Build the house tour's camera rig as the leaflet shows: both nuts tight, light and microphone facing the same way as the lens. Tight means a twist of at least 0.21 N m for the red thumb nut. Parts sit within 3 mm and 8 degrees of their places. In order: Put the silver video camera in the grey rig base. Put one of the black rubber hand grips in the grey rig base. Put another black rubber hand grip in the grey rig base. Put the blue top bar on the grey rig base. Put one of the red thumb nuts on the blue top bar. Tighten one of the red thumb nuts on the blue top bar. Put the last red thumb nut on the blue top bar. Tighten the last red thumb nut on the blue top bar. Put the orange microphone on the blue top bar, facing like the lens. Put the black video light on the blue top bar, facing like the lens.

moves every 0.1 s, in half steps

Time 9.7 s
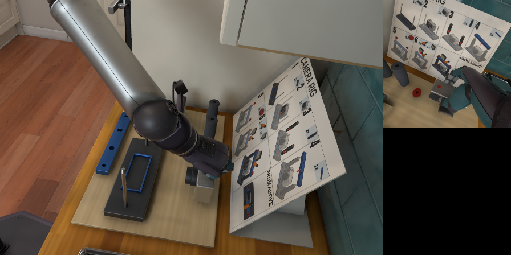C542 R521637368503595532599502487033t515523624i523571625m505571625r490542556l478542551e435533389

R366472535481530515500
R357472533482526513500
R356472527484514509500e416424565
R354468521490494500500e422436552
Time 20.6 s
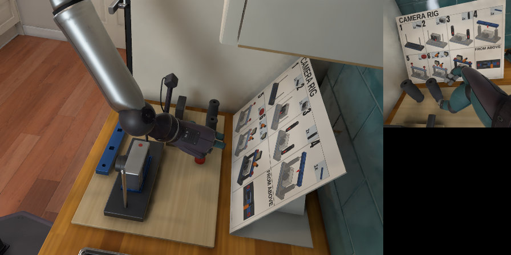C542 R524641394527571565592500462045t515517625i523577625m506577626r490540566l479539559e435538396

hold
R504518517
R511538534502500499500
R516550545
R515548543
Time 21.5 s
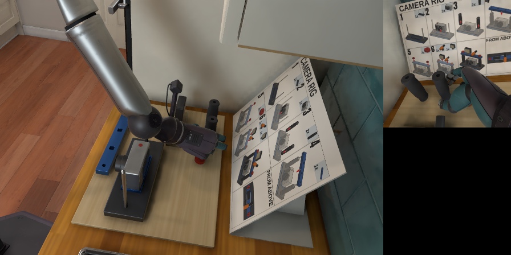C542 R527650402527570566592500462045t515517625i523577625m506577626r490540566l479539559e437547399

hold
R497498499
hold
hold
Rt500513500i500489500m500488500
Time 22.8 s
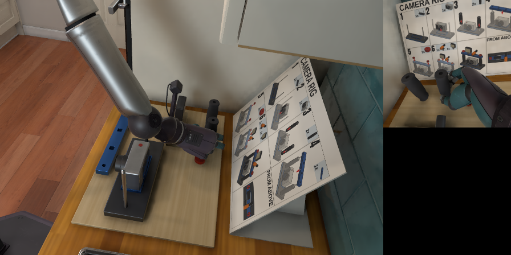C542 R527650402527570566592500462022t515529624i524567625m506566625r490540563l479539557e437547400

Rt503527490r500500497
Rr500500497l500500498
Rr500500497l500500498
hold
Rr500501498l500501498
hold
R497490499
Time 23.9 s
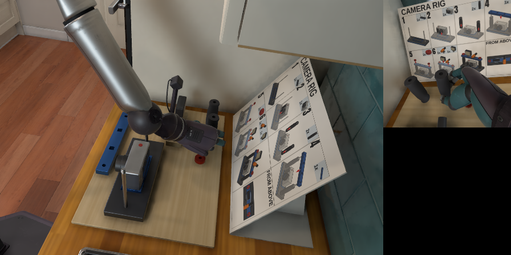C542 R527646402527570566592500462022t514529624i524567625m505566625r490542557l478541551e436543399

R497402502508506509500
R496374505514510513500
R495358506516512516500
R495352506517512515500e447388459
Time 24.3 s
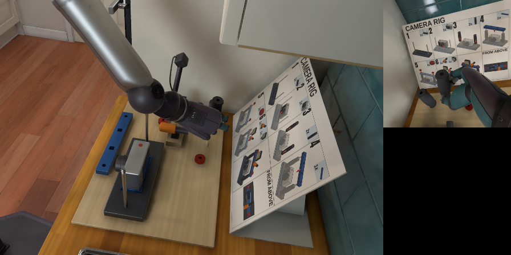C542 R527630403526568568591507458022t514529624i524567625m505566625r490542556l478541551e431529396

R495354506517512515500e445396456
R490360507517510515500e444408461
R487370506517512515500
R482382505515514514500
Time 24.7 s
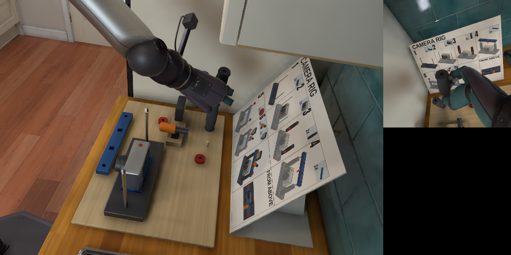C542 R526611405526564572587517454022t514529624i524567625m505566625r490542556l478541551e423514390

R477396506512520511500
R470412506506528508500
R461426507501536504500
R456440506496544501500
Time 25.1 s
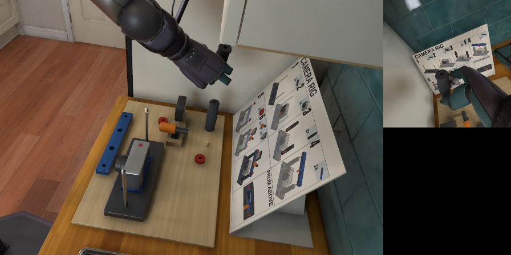C542 R523595406532562572579525444022t514529624i524567625m505566625r490542556l478541551e413504390

R450456508494548499500
R447470505492548498500
R447480505492548498500
R447484505491546497500
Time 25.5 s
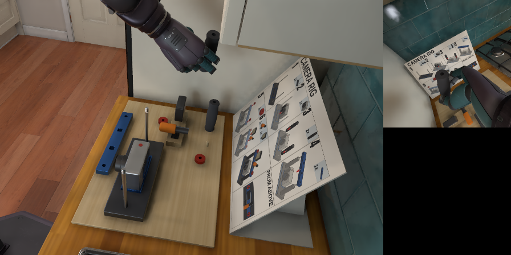C542 R516590406548564560563523425022t514529624i524567625m505566625r490542556l478541551e401500402

R447482508491548497500
R444476507491548494500
R444472510491550494500
R442472511491550494500
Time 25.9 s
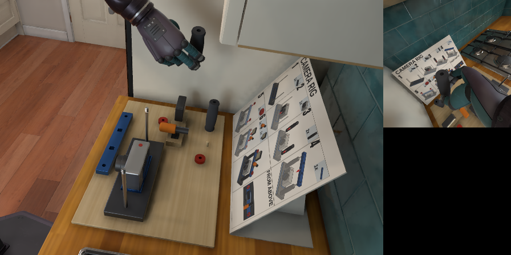C542 R509588406561566543543518411022t514529624i524567625m505566625r490542556l478541551e386516433

R442478508489552495500
R443488505489552495500
R443502498489552498500
R444516493488550501500
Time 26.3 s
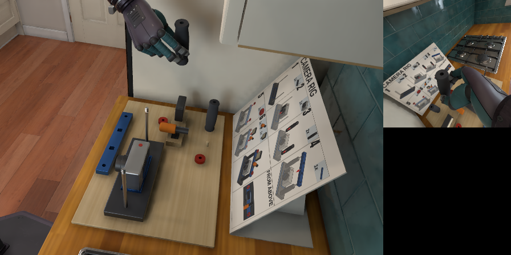C542 R501586406571567522518513402022t514529624i524567625m505566625r490542556l478541551e374542452

R444532485489550505500
R444544478490550510500
R445558470489550512500
R447566466490550514500
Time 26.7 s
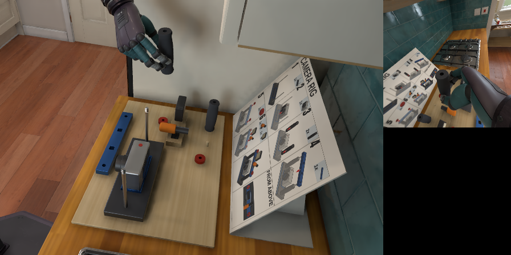C542 R494591404572569502495509401022t514529624i524567625m505566625r490542556l478541551e371559456

R448574463490550514500
R451576464492546513500
R461572471492536510500e519568496
R474562479496524508500
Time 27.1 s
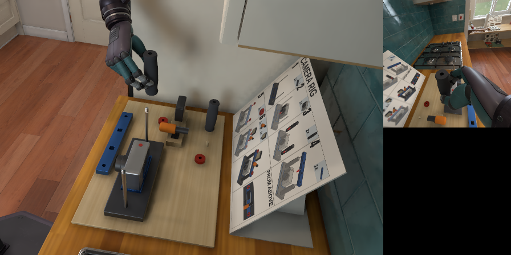C542 R485603397564574479468502405022t514529624i524567625m505566625r490542556l478541551e373570457

R484544487498514504500
hold
hold
hold
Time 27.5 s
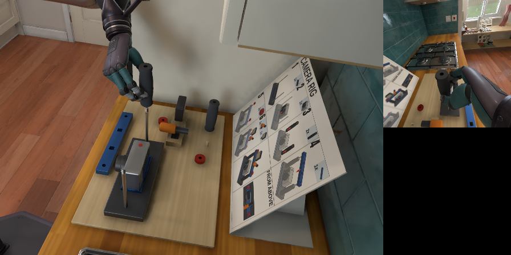C542 R483609395562575475462500408022t514529624i524567625m505566625r490542556l478541551e374575456

hold
R500508500499500503500
R500514500498500504500
R500520500
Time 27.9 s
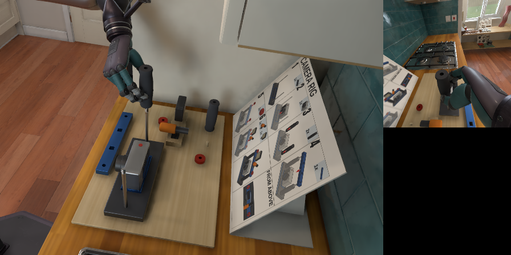C542 R483610396561575474462499408022t514529624i524567625m505566625r490542556l478541551e375575456

R500520500497500502500
R499516498
R499512498498500501500
R499508498
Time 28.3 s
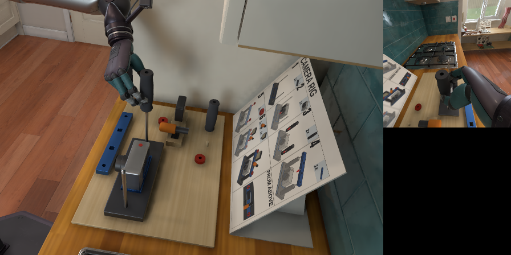C542 R484613396560575473462498408022t514529624i524567625m505566625r490542556l478541551e375577456

Rt502527490i498485495m501487495r500501499
hold
hold
hold
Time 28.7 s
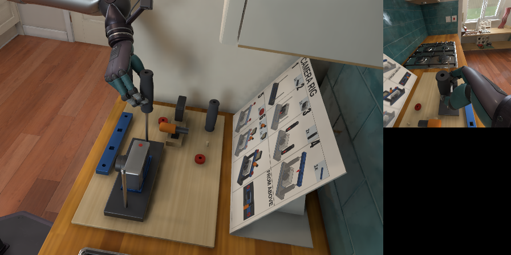C542 R484614396560576473462498408022t513529624i524566625m507566625r490543556l478541551e375577456

R496502498
R496506498
hold
R499504498
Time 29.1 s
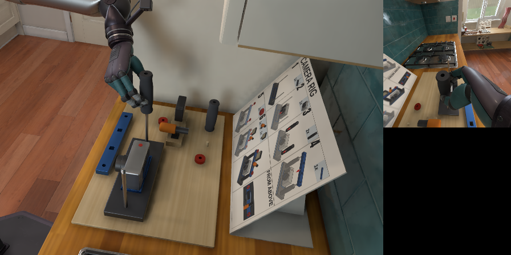C542 R484614396560576473462498408022t513529624i524566625m507566625r490543556l478541551e375577456

R499502498
Rt505527490i498486496
hold
hold
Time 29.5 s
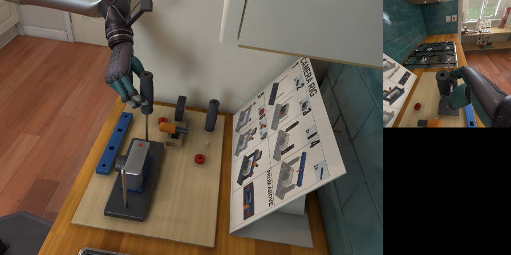C542 R484615396560576473462498408022t514529624i524566625m507566625r490543556l478541551e375578456

R497502499
R497508499
R497512499
R499512498
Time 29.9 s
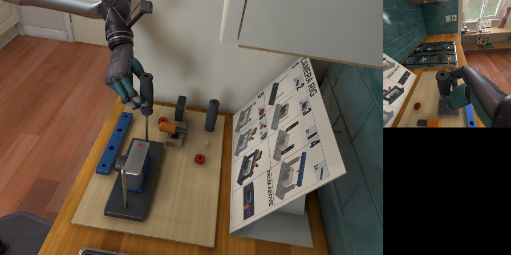C542 R484616396560576473462498408022t515529624i524566625m507566625r490543556l478541551e375578456

R498508497
R498504497
hold
hold
hold
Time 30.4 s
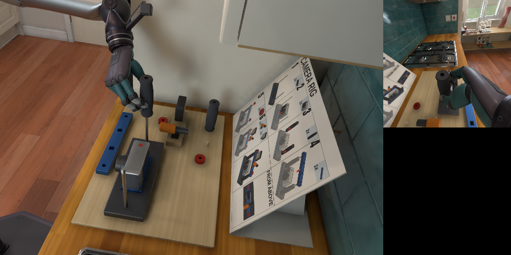C542 R484617396560576473462498408023t515528624i524566625m507566625r490543556l478541551e375579456

R499526498
R499554498
R499580498
R497590499e502554492
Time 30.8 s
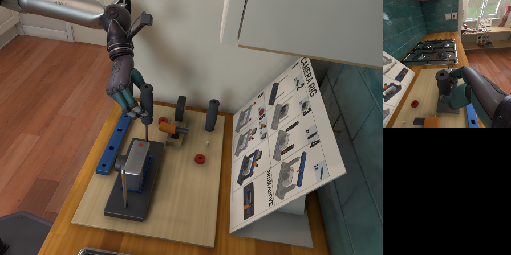C542 R484625396560576473462498408023t515529624i524566625m507566625r490543556l478541551e375582455

R499592498
R497592499
R497588499
R497582499
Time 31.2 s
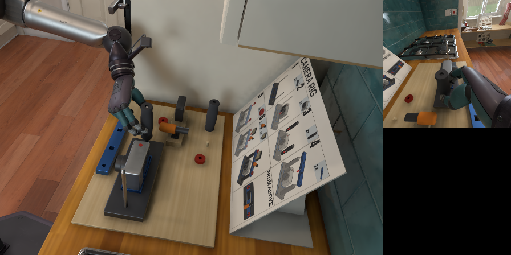C542 R484639396560575473462498408023t515529624i524567625m507566625r490543556l478541551e376590454

R499566498
R499546498e507512495
R499526498e509498499
Re507486503
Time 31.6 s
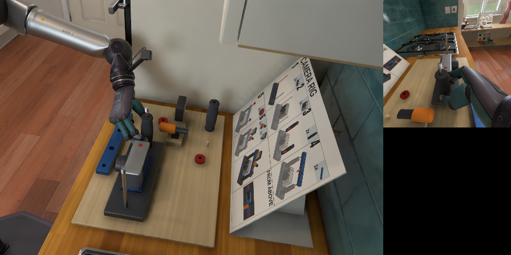C542 R484646396560575473462498408022t516529624i524567625m507566625r490543556l478541551e376593453

R497508499
hold
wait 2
Rt502520494i498489497m499490497
Rt500507498i499496499m499496499
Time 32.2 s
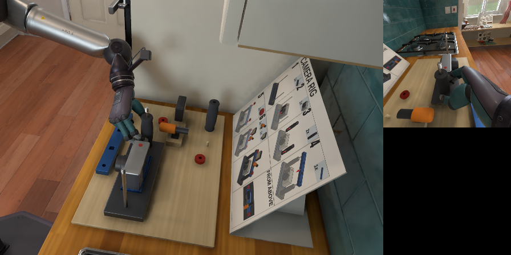C542 R484646396560575473462498408023t516528624i524567625m507566625r490543556l478541551e377591453

Rt500499500i500501500m500501500
Rt500497500i500503500m500503500
Rt499495500i500505500m501505500
Rt499490500i500509500m500509500r500498504l500499502
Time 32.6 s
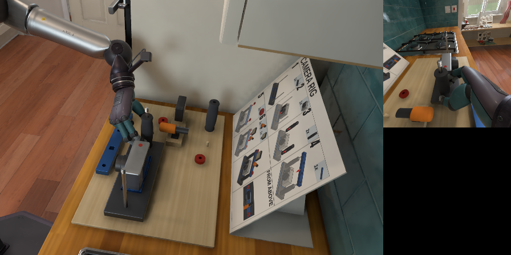C542 R484647396560576473462498408029t516525624i524570625m508569626r490543556l478541551e377591453

Rt499493500i500506500m499507500r500499504l501498505
Ri499502500m499503500r500498507l500499504
Rr500500504
Rr500500503l500500502
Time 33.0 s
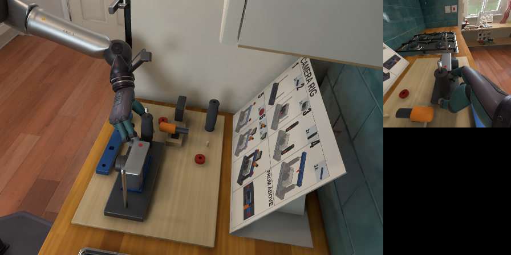C542 R484647396560576473462498408042t515518624i523575625m507575626r490541563l478540556e377591453

Ri500499500r500500502
Rr500500502
Rr500500502l500500502
Rr500500502
Rr500499501
R496496501t500498500i500502500m499502500r500499501l501500501
R474488508
R452476519i500502500m500502500
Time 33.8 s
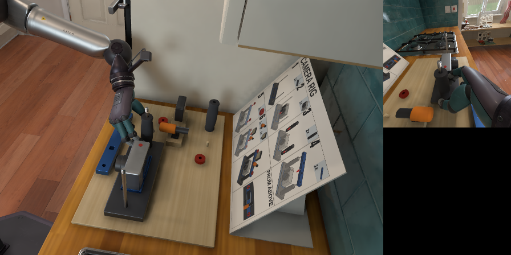C542 R483647396560576473462498408044t515517624i524576625m506577626r490540566l479540559e376591453

R440458519506494501500l500499501
R441442514513486501500
R455424502523476501500e450380523
R467412491529470504500
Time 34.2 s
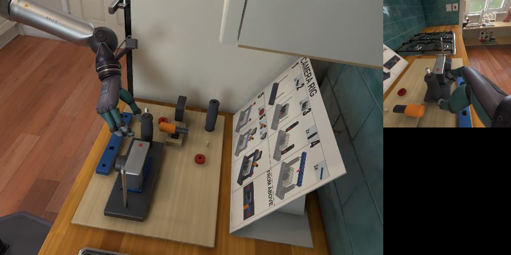C542 R475639399561577481467502406045t515516624i524577625m507577626r490540566l479539560e367582457

R474406484532464504500e485308503
R482404481534462503500
R492410481534462503500
R502414482533462502500
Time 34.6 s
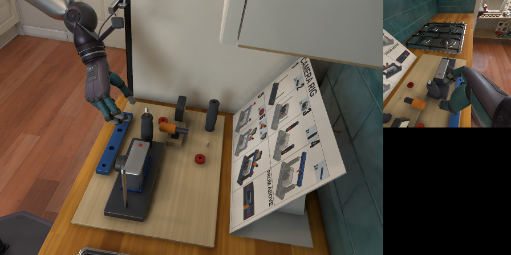C542 R472625398560580507485519403046t515516624i524577625m507578626r490540566l479539560e366552456

R517422486526460499500
R531430488517458493500
R547438494506456488500
R559446498497454482500
